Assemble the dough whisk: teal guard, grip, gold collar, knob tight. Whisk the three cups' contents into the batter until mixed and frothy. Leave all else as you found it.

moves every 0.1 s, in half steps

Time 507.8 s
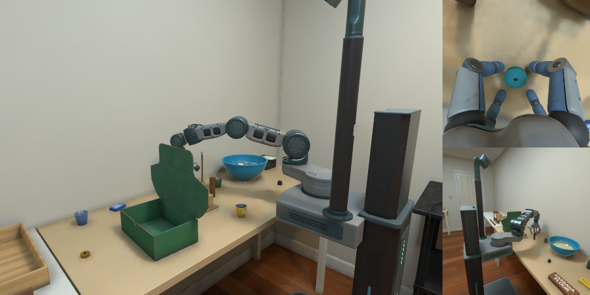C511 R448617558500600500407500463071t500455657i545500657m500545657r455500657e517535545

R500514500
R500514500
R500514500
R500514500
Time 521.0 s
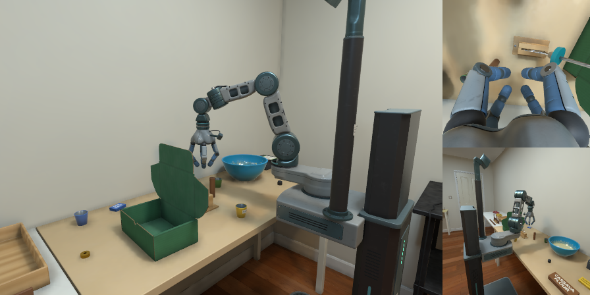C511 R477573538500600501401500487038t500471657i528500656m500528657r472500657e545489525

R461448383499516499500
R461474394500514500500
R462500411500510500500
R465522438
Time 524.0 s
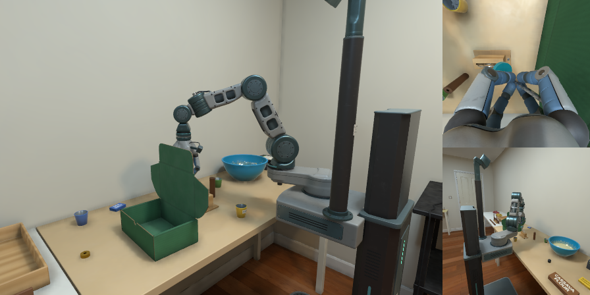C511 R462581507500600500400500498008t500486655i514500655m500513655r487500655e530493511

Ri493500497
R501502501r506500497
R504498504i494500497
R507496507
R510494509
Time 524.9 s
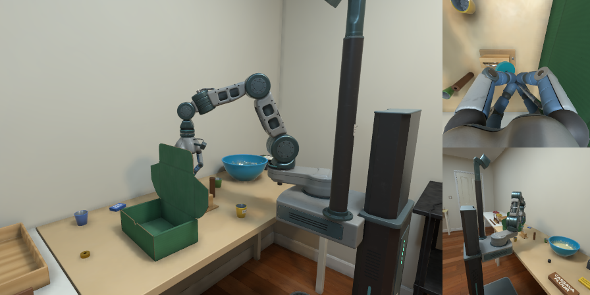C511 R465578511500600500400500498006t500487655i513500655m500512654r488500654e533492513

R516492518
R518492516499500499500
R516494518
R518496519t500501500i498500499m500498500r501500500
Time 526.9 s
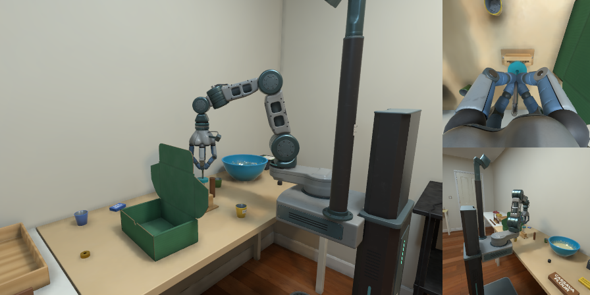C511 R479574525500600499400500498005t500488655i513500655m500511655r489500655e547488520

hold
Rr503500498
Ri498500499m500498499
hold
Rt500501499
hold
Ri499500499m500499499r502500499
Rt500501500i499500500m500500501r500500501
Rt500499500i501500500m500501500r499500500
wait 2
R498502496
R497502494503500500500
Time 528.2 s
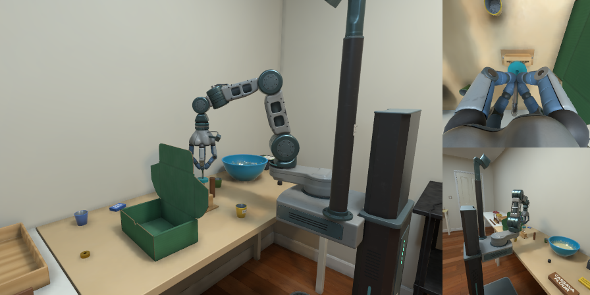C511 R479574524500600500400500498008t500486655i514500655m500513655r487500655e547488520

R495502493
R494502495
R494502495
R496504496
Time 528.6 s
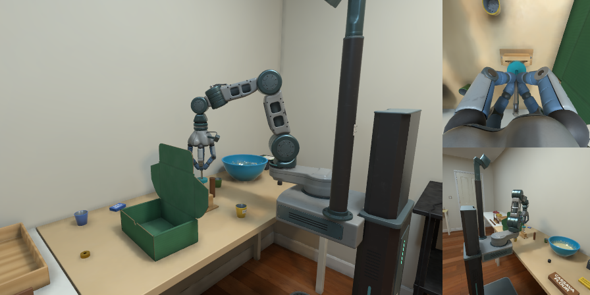C511 R478574523500600501400500498008t500486655i514500655m500513655r487500655e546488519

R496504496
R497502497
hold
Rt500493501i507500501m500507501r493500501
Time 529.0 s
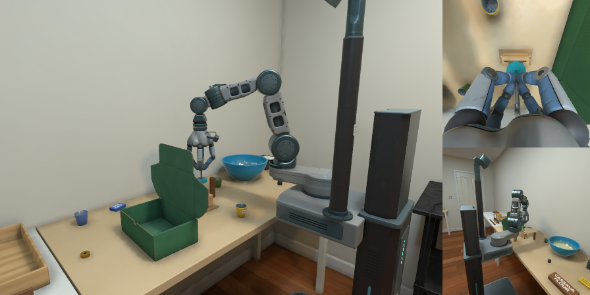C511 R477574523500600501400500498008t500486655i514500655m500513655r487500655e545488519

Rt500482502i519500502m500518502r481500502
Rt500482502m500519502r481500502
hold
Ri506500501m500507501r493500501
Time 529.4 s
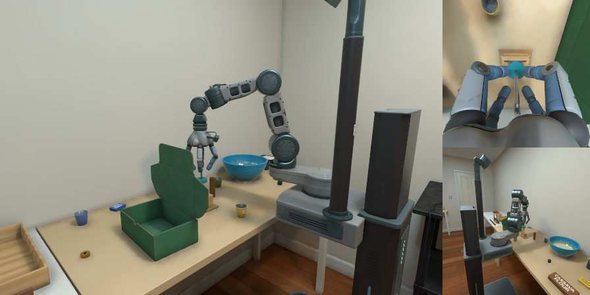C511 R477574523500600501400500498045t500467657i532500657m500532657r468500657e546488519

Rt500498500
Rm500502500
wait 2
R500478500
R500450500497500500500
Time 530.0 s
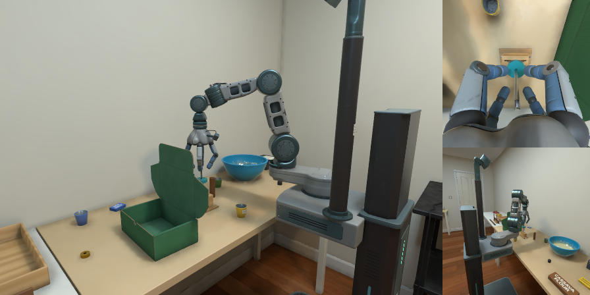C511 R477571523500600501400500498049t500466657i533500657m500534657r467500658e546488518

R501426501
R501414501
R503412500
R507418504
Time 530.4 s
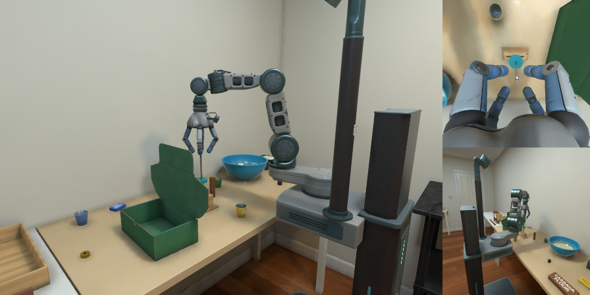C511 R477553523500600500400500498049t500466657i533500657m500534657r467500658e549487518

R526440519501498499500
R548466533501496499500
R570498553500492500500
R580526573500490500500
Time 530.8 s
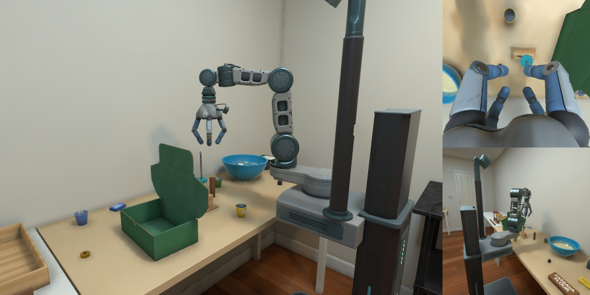C511 R488547531500600500400500494049t500466657i533500657m500534657r467500658e558486520

R568554586500488500500
R547572591500488500500
R518586590501488499500
R493594585501488499500
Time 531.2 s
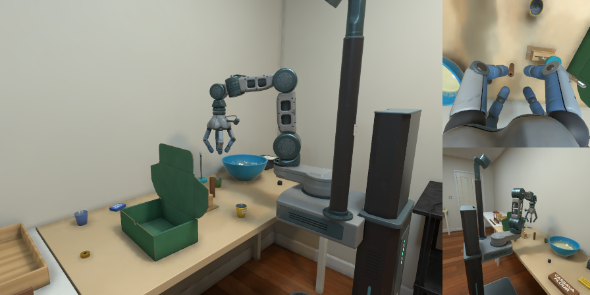C511 R496562550500600500401500485049t500466657i533500657m500534657r467500658e564486526

R469600572500486500500
R456602560500488500500
R459598541501490501500
R468590523501492501500
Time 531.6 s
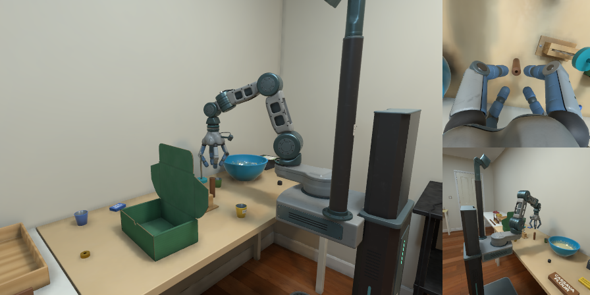C511 R489583561501600499403501477049t500466657i533500657m500534657r467500658e551489535

R483570509
R493552502
R499528499
hold
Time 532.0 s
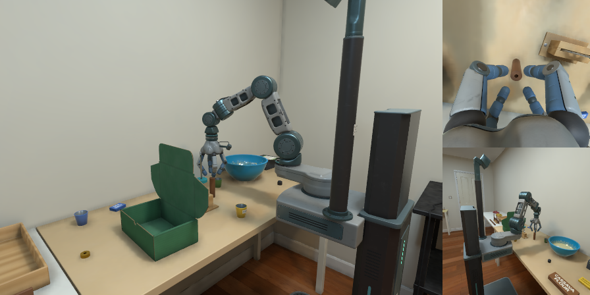C511 R487591561500600500403500476049t500466657i533500657m500534657r467500658e545492538

R500502500
hold
hold
R500514500
R499528499
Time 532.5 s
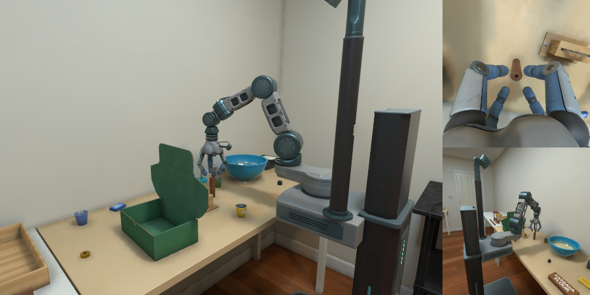C511 R487592561500600500403500476049t500466657i533500657m500534657r467500658e545492538

R499542499
R500552500
R501558501
R501562501
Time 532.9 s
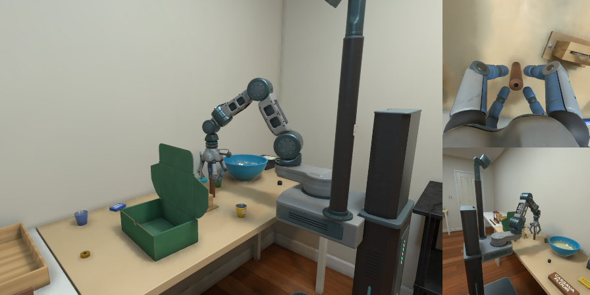C511 R487602562500600500403500476049t500466657i533500657m500534657r467500658e540495540

R500558500
R500550500
R500538500
R500528500
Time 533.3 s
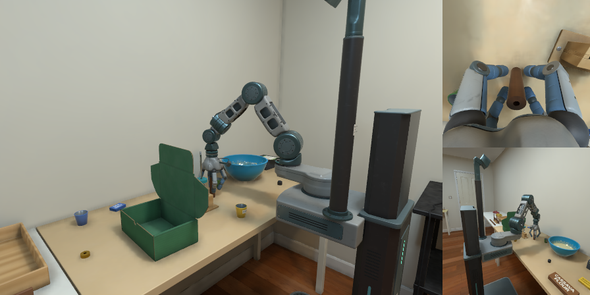C511 R487612562500600500403500476049t500466657i533500657m500534657r467500658e535498542

hold
R500506500
hold
Rt500512500i488500500m500489500r512500500
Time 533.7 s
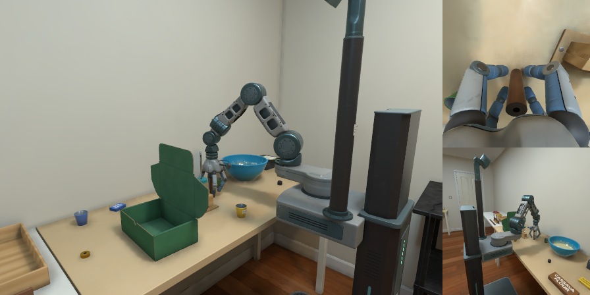C511 R487614562500600500403500476048t500466657i533500657m500534657r467500658e534499542

hold
Rt500512500i488500500m500488500r512500500
Ri495500500m500495500
Ri497500500m500495500
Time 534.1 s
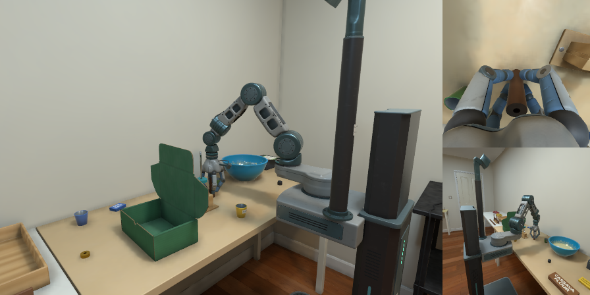C511 R487614562500600500403500476024t500479658i522500658m500523658r479500658e534499542

Rt500505497i491500495m500492496r509500495
R500494500t500510494i483500491m500485492r517500491
R500480500t500509495i485500492r515500492
R500464500t500507497i487500494m500489495r513500494
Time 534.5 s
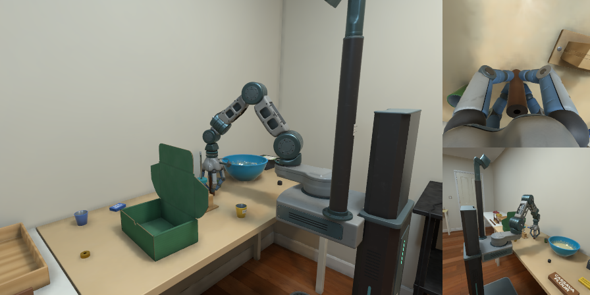C511 R487611562500600500403500476021t500481656i520500657m500521657r480500657e535498542

R500454500t500508496i485500492m500487493r515500492
R500454500t500509496i484500492m500485493r516500492
R500464500
R500478500
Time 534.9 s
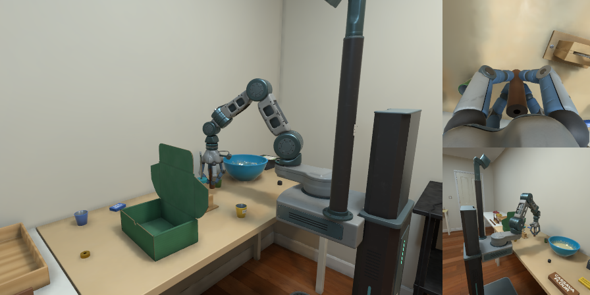C511 R487602562500600500403500476021t500481656i520500657m500520656r480500657e540495540

hold
hold
hold
R487480496501498499500
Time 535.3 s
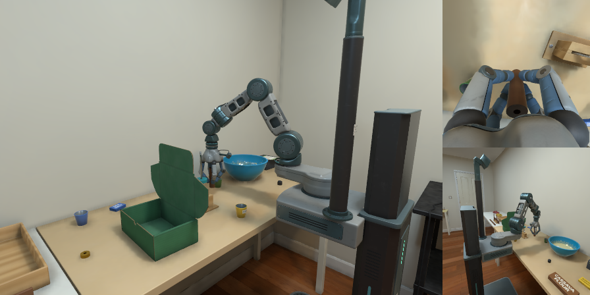C511 R487601562500600500403500476021t500481656i520500657m500520657r480500657e541494539

R469452493501496499500
R450424490500492500500
R439406490500488500500
R433392485500484500500
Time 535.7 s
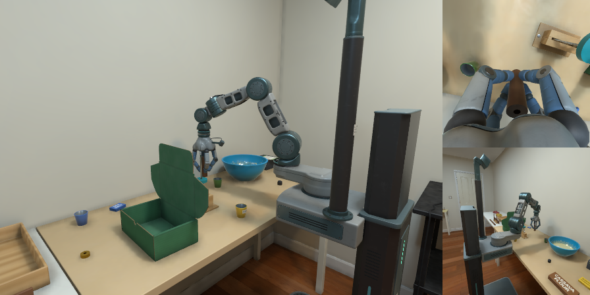C511 R476584560500600500405501469021t500481656i520500657m500520657r480500657e539494536

R434388475500482500500
R446386459500482500500
R459386444500482500500
R477392425500482500500
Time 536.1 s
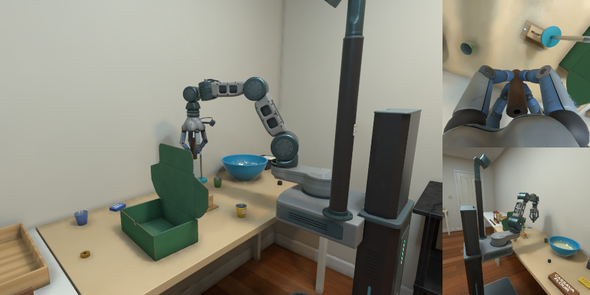C511 R466560550500600500410500457021t500481656i520500657m500520657r480500657e535494531

R493402413500484500500
R506420411500486500500e511492473
R513438417500488500500e515492478
R518456430500492500500
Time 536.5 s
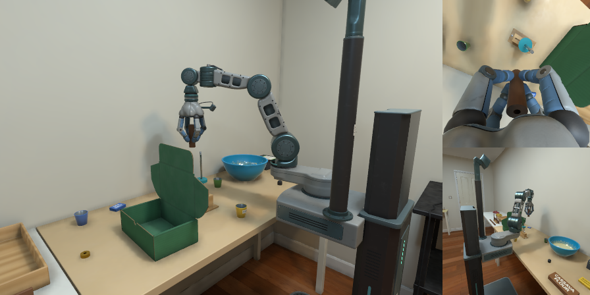C511 R467543533500600500414500449021t500481656i520500657m500520657r480500657e538492524

R517474434501494499500
R513498447
R509522476499498499500
R505532494
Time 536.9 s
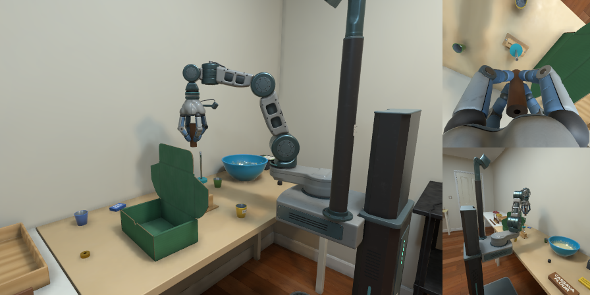C511 R470543524500600500415500447021t500481656i520500657m500520657r480500657e540490521

hold
R501510499
hold
hold
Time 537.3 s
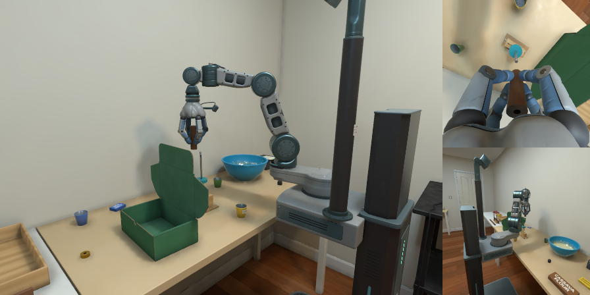C511 R470545524500600500415500447021t500481656i520500657m500520657r480500657e541490520

R510502498
R520502496e518496513
R529500494e526496519
R532502494e528496520
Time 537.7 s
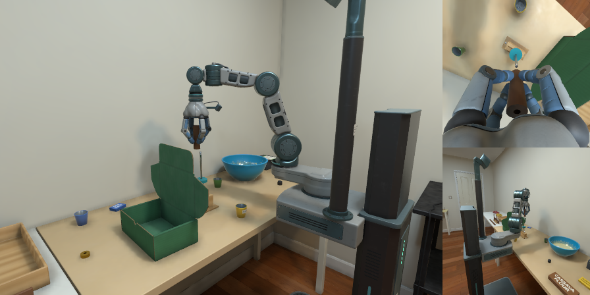C511 R474544523500600500415500447021t500481656i520500657m500520657r480500657e544489523

R525508493e522500520
R515514495e512506519
R508516500e506504511
Re503500500
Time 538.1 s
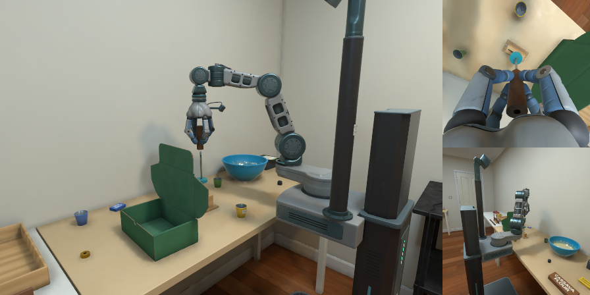C511 R477545522500600500415500447021t500481656i520500657m500520657r480500657e547490527

hold
hold
hold
hold
hold
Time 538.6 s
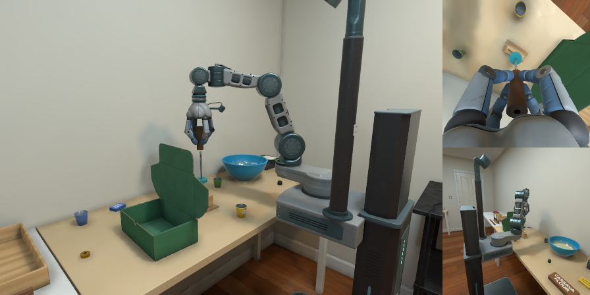C511 R477545522500600500415500447021t500481656i520500657m500520657r480500657e547490527

R503508500
hold
R503508500
hold
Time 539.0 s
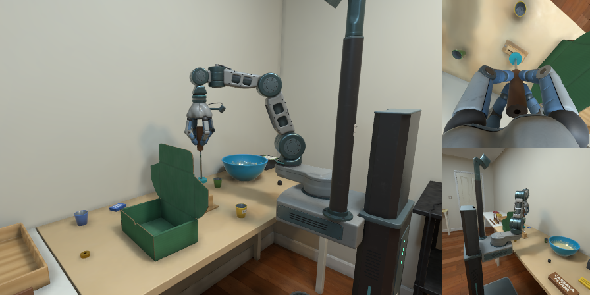C511 R477546522500600500415500447021t500481656i520500657m500520657r480500657e548490527

hold
hold
R500510500e498506509
R500514500e498510511
R503516503e499508510
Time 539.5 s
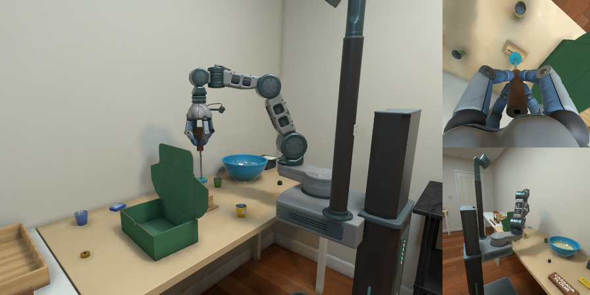C511 R477546522501600500415501447021t500481656i520500657m500520657r480500657e547492529

R503514500
R501512499
hold
R503510500
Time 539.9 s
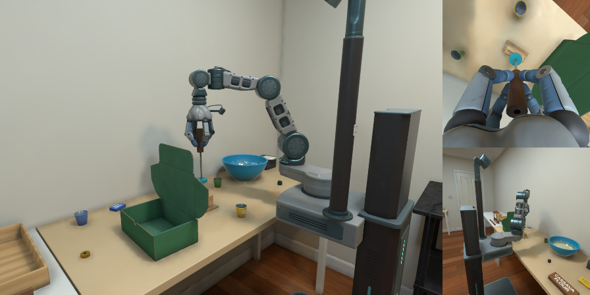C511 R477548522500600500415500447021t500481656i520500657m500520657r480500657e547493530

R501512499
hold
R501510501
hold
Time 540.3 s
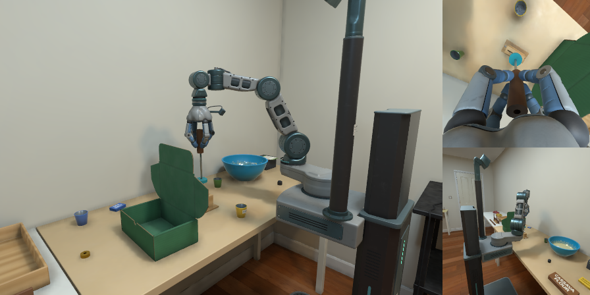C511 R477549522500600500415500447021t500481656i520500657m500520657r480500657e547494531

hold
hold
R501508499
R503514500
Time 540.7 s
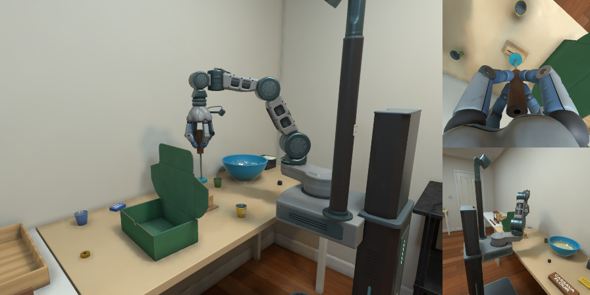C511 R477549522500600500415500447021t500481656i520500657m500520657r480500657e547494531

R503526503
R503538503
R501554501
R501566501t500508496i484499492m501485492r516499491
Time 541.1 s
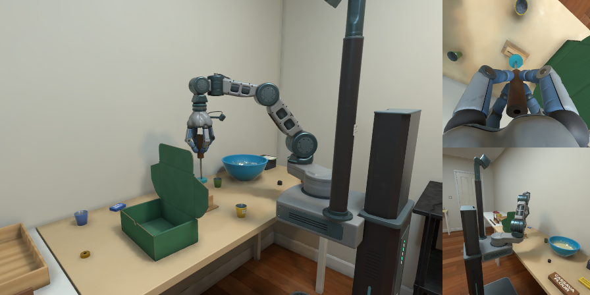C511 R477556522501600500415501447021t500481656i520500657m500520657r480500657e546501533

R503576500
R504576501
R501574501i483499491r517499491
R501566501t500509496i482499491m501483491r518499491
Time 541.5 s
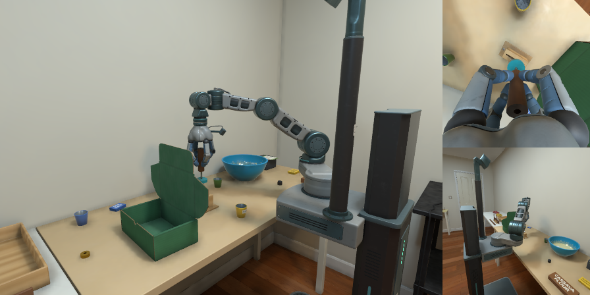C511 R477571523501600500415501447021t500480656i520500657m500520656r480500657e546516534

R501552501t500510496i482499491m501483491r518499491
R501534501t500507497i486499493m501487493r514499493
R501518501t500502499i495500498m500496498r505500498
Rt500499500i501500500m500501500r499500500
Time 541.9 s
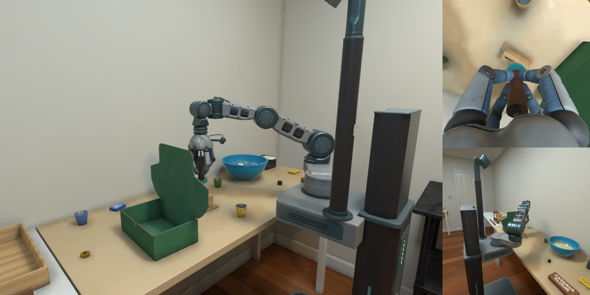C511 R477578523500600500415500447021t500480657i520500657m500521656r480500657e546523534

Rt500497500i503500500m500503500r497500500
Rt500495500i505500500m500505500r495500500
Rt500491500i508500500m500508500r491500500
R500504500r493500500
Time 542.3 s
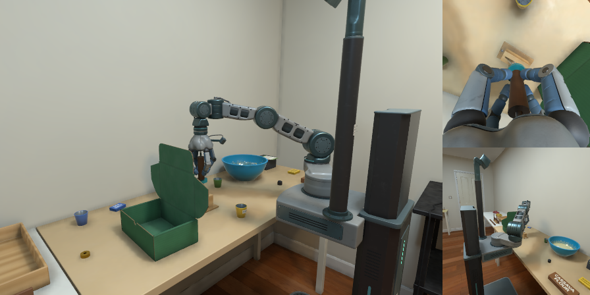C511 R477578523500600500415500447032t500474657i525500657m500526657r475500657e546523534

Rt500496501m500504501
hold
Rr499500501
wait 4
R500500500
R499498501
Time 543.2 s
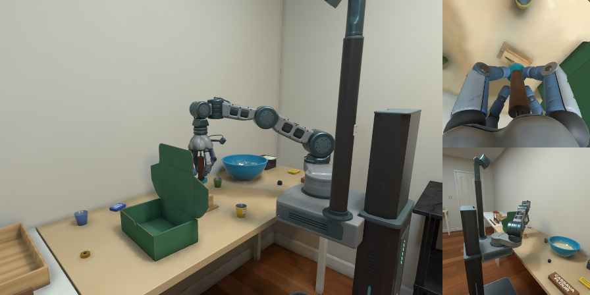C511 R477578523500600500415500447041t500470658i530500657m500530657r470500658e546523534

hold
hold
hold
R500478497t500494500i506500501m500506500r495500500
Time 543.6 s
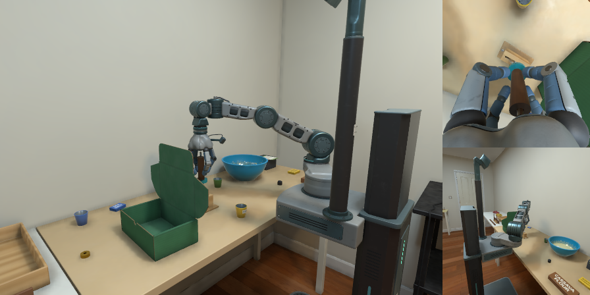C511 R477578523500600500415500447041t500470658i530500657m500530657r470500658e546523534

R500450497t500488500i512500501m500512500r489500500
R500432497i511500500
R500428497
R498426496
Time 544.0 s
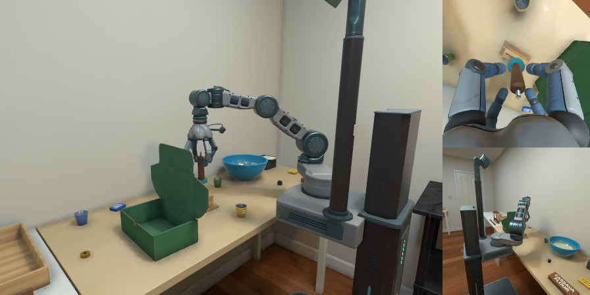C511 R477565522500600500415500447063t500459658i541500658m500541658r460500658e546510534

R498424496500502500500
R497420492500512506500
R495416485498526511500
R487418467493552523500e538436461
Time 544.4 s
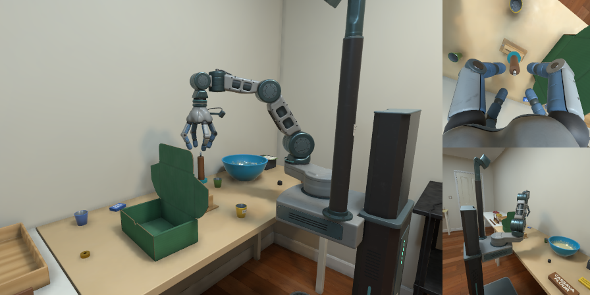C511 R476547521496600499411496455064t500458658i542500657m500542658r459500658e548494531

R479426446486574530500e548454462
R472438436477584534500e544478478
R470450438469584534500e539488490
R466462436460582532500e535492497
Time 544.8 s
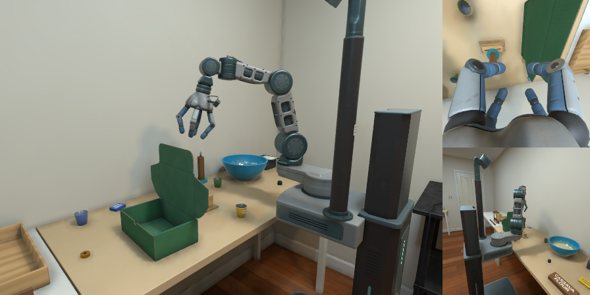C511 R470534509471596493405472512064t500458658i542500657m500542658r459500658e558487526

R464466435453580528500e531494499
R462468435446578524500
R460470434442574522500
R460474428440566518500
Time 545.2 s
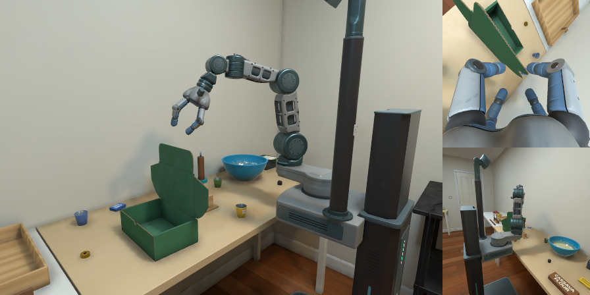C511 R461526495448584483434474571064t500458658i542500657m500542658r459500658e563486525

R463480428443558515500
R469488436452544511500
R476494449466528507500
R487498472482512505500
